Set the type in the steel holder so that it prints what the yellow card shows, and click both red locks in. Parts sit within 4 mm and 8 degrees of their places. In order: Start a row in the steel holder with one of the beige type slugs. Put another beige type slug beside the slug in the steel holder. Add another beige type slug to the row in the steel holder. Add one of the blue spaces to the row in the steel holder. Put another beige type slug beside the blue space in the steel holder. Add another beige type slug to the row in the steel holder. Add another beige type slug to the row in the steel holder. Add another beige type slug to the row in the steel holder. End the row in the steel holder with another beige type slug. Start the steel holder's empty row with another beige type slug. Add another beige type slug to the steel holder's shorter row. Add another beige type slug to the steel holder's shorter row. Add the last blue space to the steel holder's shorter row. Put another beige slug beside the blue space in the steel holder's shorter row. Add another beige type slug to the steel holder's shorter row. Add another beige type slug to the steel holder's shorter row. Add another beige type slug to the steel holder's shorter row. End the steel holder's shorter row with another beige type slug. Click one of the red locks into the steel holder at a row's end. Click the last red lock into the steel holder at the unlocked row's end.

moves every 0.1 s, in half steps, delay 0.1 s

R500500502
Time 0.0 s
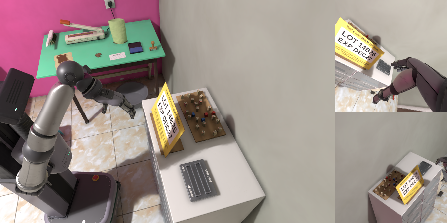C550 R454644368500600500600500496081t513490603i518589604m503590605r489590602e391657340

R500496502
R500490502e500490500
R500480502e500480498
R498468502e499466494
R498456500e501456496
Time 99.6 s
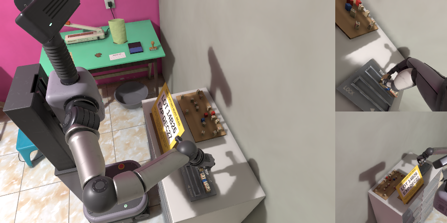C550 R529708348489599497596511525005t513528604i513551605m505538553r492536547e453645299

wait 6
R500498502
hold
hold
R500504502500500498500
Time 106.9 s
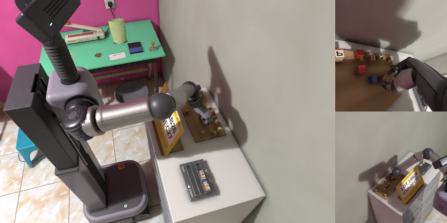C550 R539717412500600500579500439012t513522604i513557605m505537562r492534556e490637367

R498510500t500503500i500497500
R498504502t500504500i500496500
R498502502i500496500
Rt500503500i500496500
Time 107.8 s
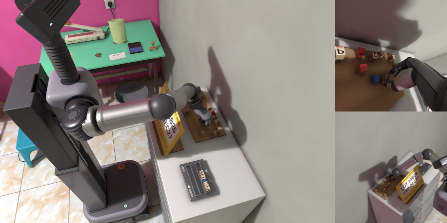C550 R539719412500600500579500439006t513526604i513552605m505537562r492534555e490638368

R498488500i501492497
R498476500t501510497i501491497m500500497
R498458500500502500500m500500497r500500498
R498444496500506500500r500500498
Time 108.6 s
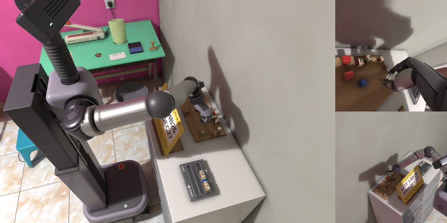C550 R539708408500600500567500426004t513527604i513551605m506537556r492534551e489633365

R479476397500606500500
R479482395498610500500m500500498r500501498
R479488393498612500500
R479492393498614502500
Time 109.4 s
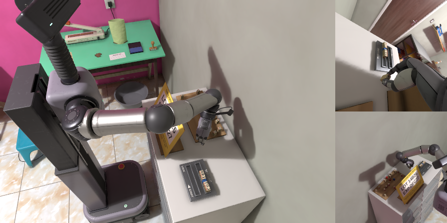C550 R532704371500600500446500416005t513527604i513551605m506538553r492535547e489635350

R480506405500600500500
R483508417500588500500
R486510433500572500500
R488510449498556500500
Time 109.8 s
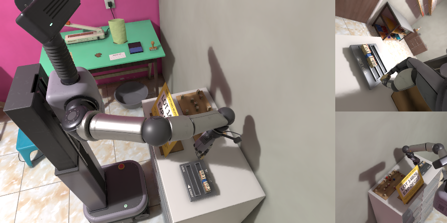C550 R530705358500600500414500450005t513527604i513551605m506538552r492536547e487636343

R491510463498540500500
R492510475500528500500
R495510484500518500500
R495508490500512500500
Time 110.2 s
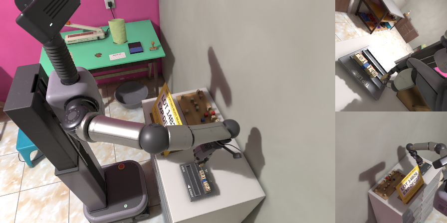C550 R529707352500600500404500471005t513527604i513551605m506538552r492536547e486639337

R498506496
R498504498
hold
hold
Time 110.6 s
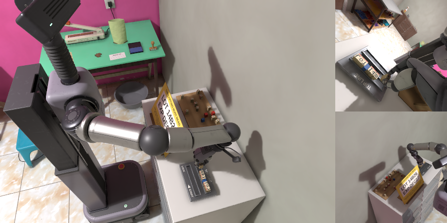C550 R528709351500600500403500475005t513527604i513551605m506538552r492536547e486640337

hold
R498506500500502500500
R498512498
R498520498
R498524500500502500500
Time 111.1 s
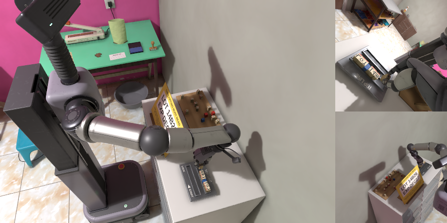C550 R528710351500600500403500475005t513527604i513551605m506538552r492536547e486641337

R498526502
R498524502
R498520502
R498516500
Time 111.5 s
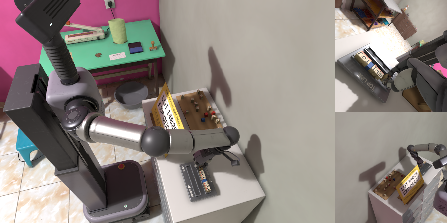C550 R528714351500600500403500476005t513527604i513551605m506538552r492536547e487642337

R498512500
R500508498
R500504498
R500502496
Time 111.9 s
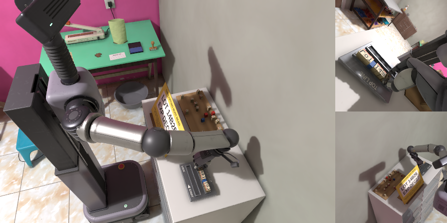C550 R529716350500600500403500476005t513527604i513551605m506538552r492536547e487644338

hold
R498500498
R498500498
R498502500
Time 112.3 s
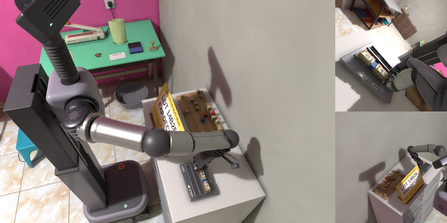C550 R529717350500600500403500476005t513527604i513551605m506538552r492536547e487644338

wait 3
Rt501505499i501496499
Rt500499500i500499500
Rt500498500i500501500
Rt500497500i500503500
Rt500497500i500503500
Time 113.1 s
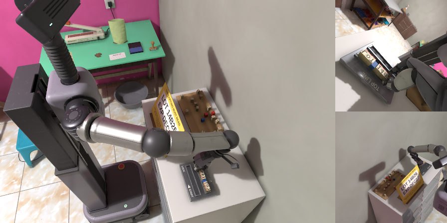C550 R529717349500600500403500476007t512525604i513552605m506538552r492536547e487644338

Rt500498500
Ri500502500m500499503r500499502
Rt500499500i499502500m500498506r500499504
R498492500m500499507r500500506
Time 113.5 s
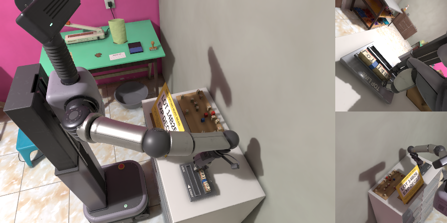C550 R529718349500600500403500476011t512523604i513555605m506538553r492535547e487645338

R498482500r500499505
R499472510500496500500t500499500i500501500m499500504r500499504
R498464528498486498500m499500502r500499503
R501464558496474496500m500500502
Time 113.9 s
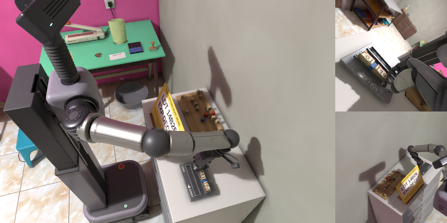C550 R529716350500600500403500476011t512522604i512556605m506536560r492534553e487643337

R501470588493458493500m500500502
R504476616491446489500
R506482638491434487500
R505486652493428485500
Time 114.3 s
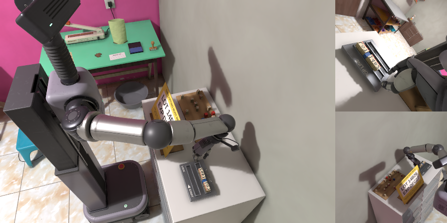C550 R530711361503600497410502457012t512522604i513557605m505536562r492534555e488639344

R503490658495424484500
R503492658495424482500
R503494658496422480500
R503496658500422480500
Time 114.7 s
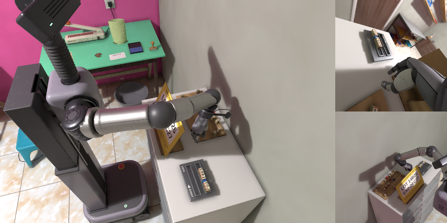C550 R531709386513599497435506424012t512522604i513557605m505536562r492534555e490636360

R503498658502422482500
R505500658504424482500
R505502656504424482500
R507504656506424481500
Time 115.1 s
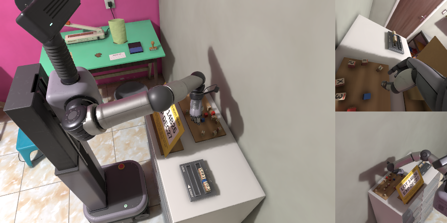C550 R533709412523597505474511404012t512522604i513557605m505536562r492534555e488636377

R507506656509422483500
R506508648511426485500
R505510632511432487500
R505512610511444489500
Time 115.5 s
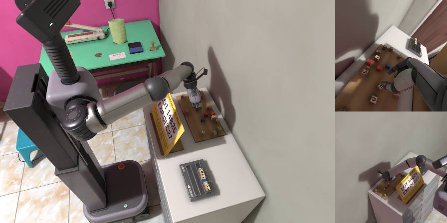C550 R534710437527594520517516403012t512522604i513557605m505536562r492534555e484639391

R505512588509456491500
R504510566508468495500
R504510546506476496500
R503508530504484498500
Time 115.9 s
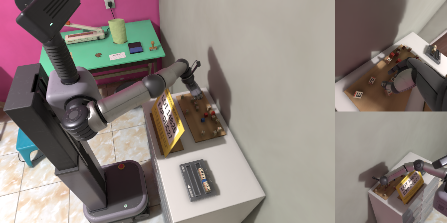C550 R535712453524592531544519412012t512522604i513557605m505536562r492534555e481643398

R502508518504490498500
R499506510
R498504504
R498504502
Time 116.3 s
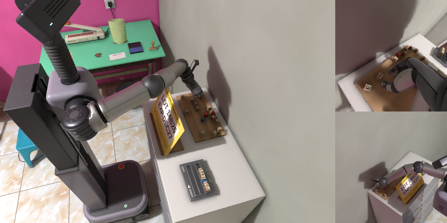C550 R536713458523591535550520416012t512522604i513557605m505536562r492534555e480645399

hold
hold
hold
R498498500
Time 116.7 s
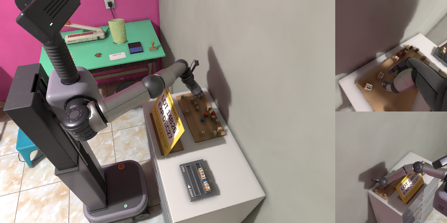C550 R536714458523591535550520416012t512522604i513557605m505536562r492534555e480645399

hold
hold
hold
R498498498
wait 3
R504500502
R512502505
R517504509
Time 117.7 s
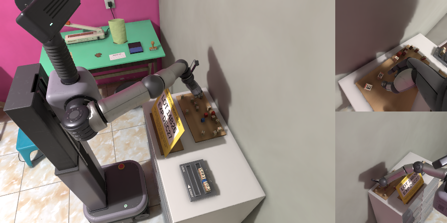C550 R536714458523591535550520416012t512522604i513557605m505536562r492534555e480646400

R519506508
R515508507
R508512503
R502518502
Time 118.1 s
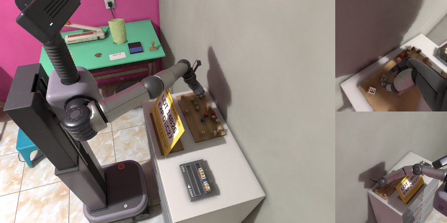C550 R539715459522591535550520416012t512522604i513557605m505536562r492534555e479649402

R500522500
R498520500
R498514500t500503500i500496500
Rt500504500
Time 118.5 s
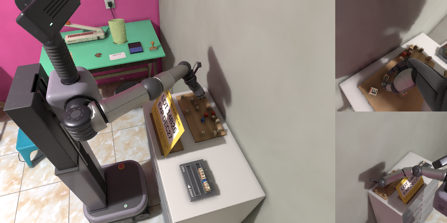C550 R539718459523591535550520416012t512522604i513557605m505536562r492534555e478652403

R498502500i500495500
Rt500503500i500495500
Rt500503500i500495500
Rt501500500i500498499
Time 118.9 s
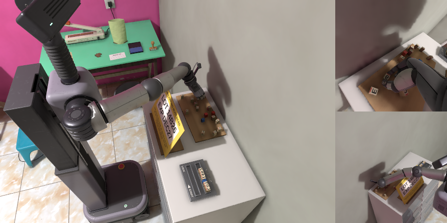C550 R539719459523591535550520416007t512525604i513553605m505536562r492534555e478653403

Rt501505499i501495498m500500499r500500499
Rt501509497i501492497m500500497r500500497
R498496500
R498488500t500509497i501491497m500500497
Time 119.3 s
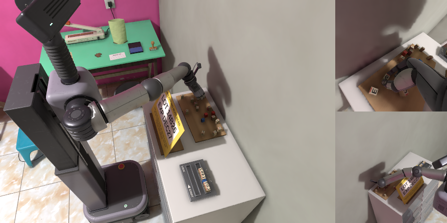C550 R539719459523591535550520416005t513526604i513551605m505536562r492534554e478653403

R498476500t500508498m500500497r500500498
R498460498r500500498
R497446492500502500500m500500497r500500498
R495440462498518500500
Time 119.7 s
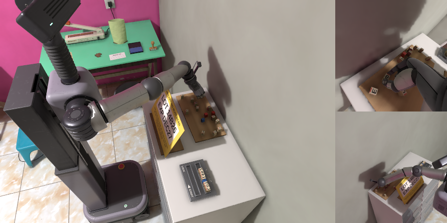C550 R539717459523591535551520416004t513527604i513551605m505537558r492534551e479650403

R488442425498538500500m500500497r500500498
R482454387496558500500
R478466361496572498500
R477476347496578498500m500501498r500501498
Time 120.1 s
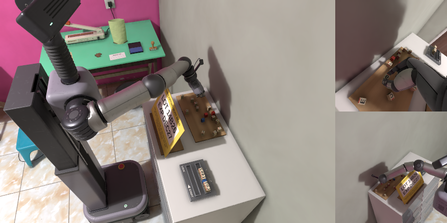C550 R538707447530591529532519407004t513527604i513551605m505537555r492534549e483638393

R477482341496582500500e521452420
R479486341494584501500
R479490341494584502500
R479494341494584502500r500501500
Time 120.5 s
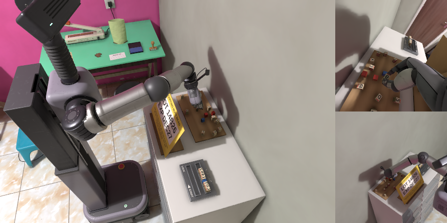C550 R535705425539591514494518402005t513527604i513551605m505538553r492535547e486633383

R478498339494584502500
R478500339494584502500
R478502339496584502500
R481504341496584504500
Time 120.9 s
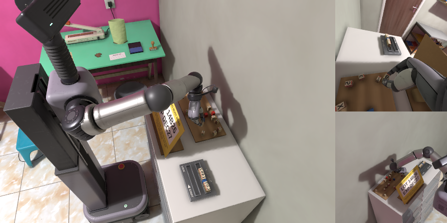C550 R533704398539592494451515414005t513527604i513551605m505538553r492536547e488630368

R481506343496582504500
R482508357496576504500
R483510375496566504500
R488510401498554502500
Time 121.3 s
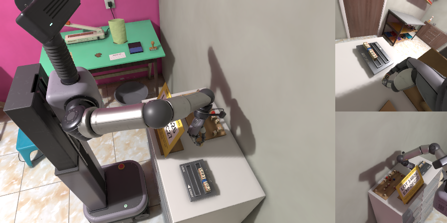C550 R530705372531592476418513445005t513527604i513551605m505538553r492536547e488630352

R489512423498542502500
R491510445498530502500
R493510462498520502500
R496508476498512500500
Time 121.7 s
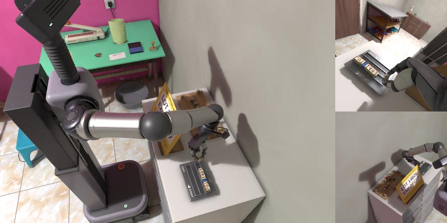C550 R528707358522592468406511469005t513527604i513551605m505538553r492536547e487632344

R497508486498508500500
hold
R498504498
hold
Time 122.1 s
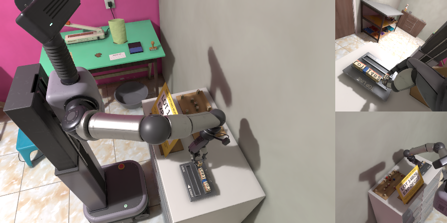C550 R527709354519592466404511474005t513527604i513551605m505538553r492536547e486634342

R498500500
hold
hold
R496504502
R496512502500502500500
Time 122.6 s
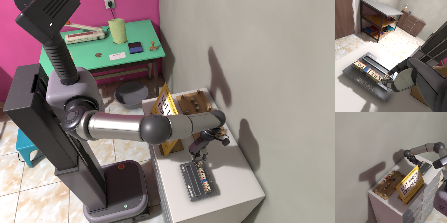C550 R527709354519592466404510475005t513527604i513551605m505538553r492536547e487634342

R496520502
R498524502
R498524502
R498524502
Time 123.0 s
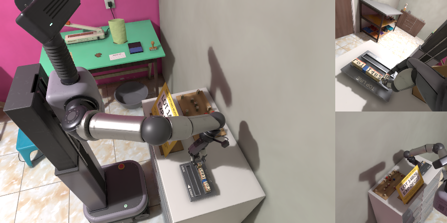C550 R527712354519592466404510475005t513527604i513551605m505538553r492536547e487635343

R498522502
R498518502
R498512500
R498510498t501509497i501493498
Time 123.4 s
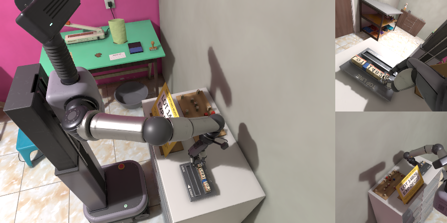C550 R527716354519592466404510475005t513526604i513550604m505538553r492536547e488637344

R498508496
R499508494
hold
hold
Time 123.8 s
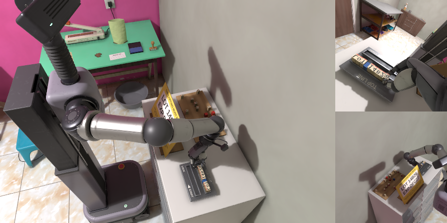C550 R527717353519592466404510475005t513527604i513551605m505538553r492536547e488638343

R498500500
hold
hold
hold
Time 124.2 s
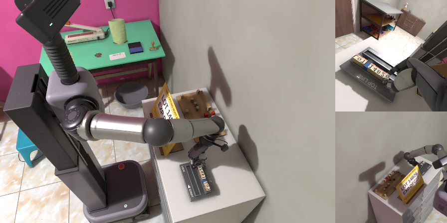C550 R527718353519592466404510475005t513527604i513551605m505538553r492536547e488638343

Rt501506498i501494498
Rt500502500i500498500
Rt500499500i500501500
Rt500498500i500502500
Rt500497500i500503500
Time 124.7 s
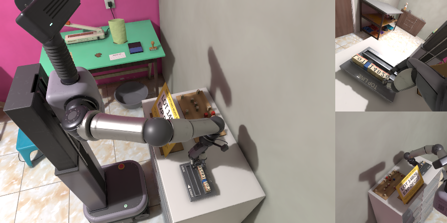C550 R527718353519592466404510475006t513526604i513552605m505538553r492536547e488638343

hold
Ri500502500
Ri500502500m500499504r500499504
Rt500499500i500502500m500500505
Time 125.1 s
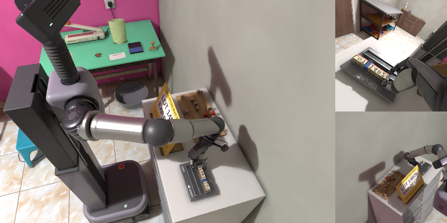C550 R527718353519592466404510475010t512523604i513554605m505538553r492536547e488638343

R498488502t500499501m500500505r500499505
R498478504500498500500m500500503r500499505
R497468516502486500500
R499462532504470502500t500499500m500500502
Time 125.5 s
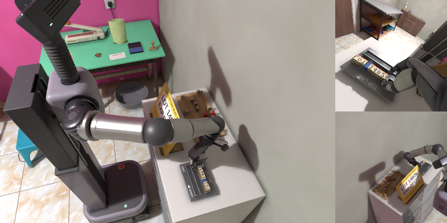C550 R527716353519592466404510475012t512522604i513556605m506537558r492534553e488638343

R501466556504448504500
R502470576504428506500m500500502
R504478596507410507500i500501500m500500502
R505482608507398509500
